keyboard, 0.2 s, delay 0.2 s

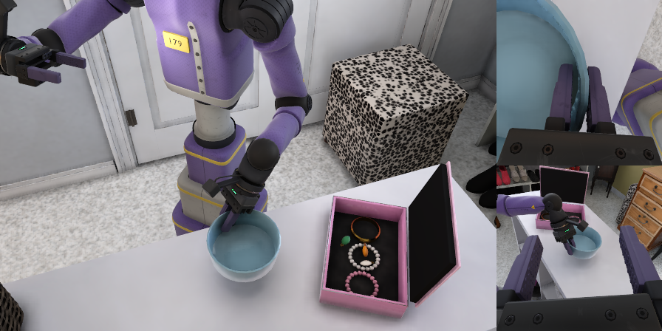R -319 466 661, 96 7 -27, -24 -27 -93, 68. L -56 793 569, -46 82 -35, -52 7 85, 11. Camera 904, -1 73 68, 100 1 0

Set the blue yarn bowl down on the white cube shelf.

L> a3 f10 x11
